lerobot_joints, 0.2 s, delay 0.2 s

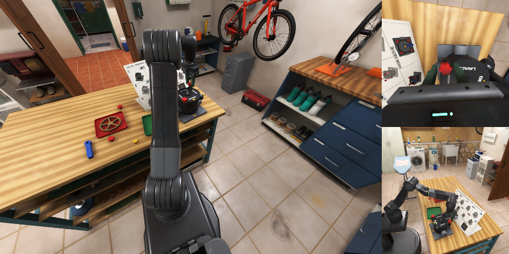R joints 22 46 48 0 86 -133, 621 -300 160, 0 0 -100, -94 -35 0, 42. Torso joints 386. Base. Camera -94 -30 586, 62 -24 -74, -36 -93 0
{"j1.pos": 22.2, "j2.pos": 46.2, "j3.pos": 47.8, "j4.pos": -0.1, "j5.pos": 86.0, "j6.pos": -132.6, "grip.pos": 38, "t1.pos": 385.9, "forward.pos": 0.0, "left.pos": 0.0, "turn_left.pos": 0.0}

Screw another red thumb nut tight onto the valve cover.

{"j1.pos": 22.2, "j2.pos": 46.1, "j3.pos": 47.9, "j4.pos": 0.0, "j5.pos": 85.7, "j6.pos": -149.7, "grip.pos": 0, "t1.pos": 385.9, "forward.pos": 0.1, "left.pos": 0.2, "turn_left.pos": 0.0}
